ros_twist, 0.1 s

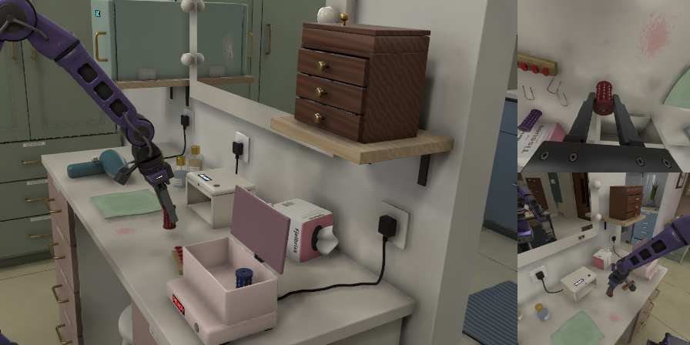R 265 530 61, 10 31 -95, -94 33 1, 32. Camera 1233 -294 594, -61 73 -31, 76 65 4

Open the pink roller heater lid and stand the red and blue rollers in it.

twist: {linear: {x: 0.157, y: -0.073, z: 0.141}, angular: {x: 0.00, y: 0.00, z: 0.00}}
gripper: {position: 0.000}
